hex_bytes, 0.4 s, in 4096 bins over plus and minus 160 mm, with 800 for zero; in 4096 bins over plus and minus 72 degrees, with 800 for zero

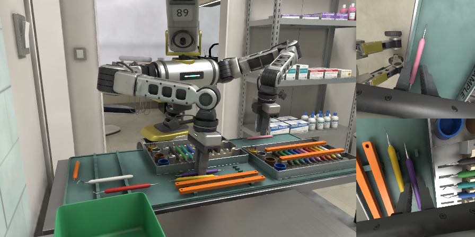R 64 349 717, -7 100 -2, -36 0 93, 16. L 322 329 1026, -4 99 13, 29 14 -95, 19. Base. Camera 370, 0 27 96, 100 0 0

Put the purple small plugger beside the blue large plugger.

800800800800800800FFF800800800800800800D2F800800800
